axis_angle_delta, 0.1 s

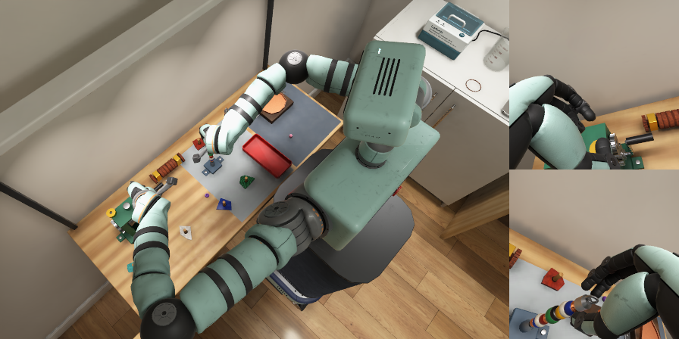R 428 141 996, 0 0 -100, 93 -36 0, 24, tips 12 22 104, 20 58 105, 6 59 105. L 409 380 1053, 13 -35 -93, -93 -36 0, 14, tips 14 -21 90, 14 -58 92, 6 -36 62. Base. Camera -21 432 1970, 26 -31 -91, -71 -70 3

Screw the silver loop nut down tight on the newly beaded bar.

right position: 0.0 0.0 -0.1; rotation: -0.01 0.00 1.00 13.6; gripper: 2.2; thumb: 0.0 0.0 0.0; index: 0.0 -0.1 0.0; middle: 0.0 -0.2 0.0
left position: 0.0 0.0 0.0; gripper: 1.4; thumb: 0.0 0.0 0.0; index: 0.0 0.0 0.0; middle: 0.0 0.0 -0.1
base: 0.0 0.0 0.0
